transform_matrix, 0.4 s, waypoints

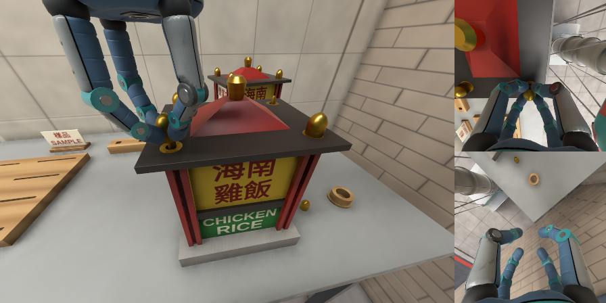R 271 -397 321, 0 0 -100, 8 -100 0, 37, tips 0 -25 123, 25 0 124, 0 25 123, -25 0 123. L 297 24 248, -1 -2 -100, -68 -73 2, 11, tips 0 11 122, 12 0 122, 0 -14 122, -12 0 122. Base. Head -8 35. Camera 164 -12 308, 81 -11 -57, -14 -99 0
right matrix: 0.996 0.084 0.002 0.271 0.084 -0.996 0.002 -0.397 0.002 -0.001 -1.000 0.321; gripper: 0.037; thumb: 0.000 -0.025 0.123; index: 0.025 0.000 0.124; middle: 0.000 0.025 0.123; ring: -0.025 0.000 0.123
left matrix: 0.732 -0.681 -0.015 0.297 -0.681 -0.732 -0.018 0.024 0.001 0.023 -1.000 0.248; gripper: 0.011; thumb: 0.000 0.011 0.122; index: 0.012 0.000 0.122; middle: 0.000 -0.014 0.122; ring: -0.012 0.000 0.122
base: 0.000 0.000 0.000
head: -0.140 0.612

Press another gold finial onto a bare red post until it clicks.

right matrix: 0.996 0.084 0.002 0.272 0.084 -0.996 0.002 -0.396 0.002 -0.001 -1.000 0.321; thumb: 0.000 -0.026 0.123; index: 0.026 0.000 0.123
left matrix: 0.732 -0.681 -0.015 0.297 -0.681 -0.732 -0.018 0.024 0.001 0.023 -1.000 0.240; gripper: 0.000; thumb: 0.000 -0.013 0.105; index: -0.021 0.000 0.095; middle: 0.000 0.019 0.095; ring: 0.021 0.000 0.095
head: -0.138 0.612
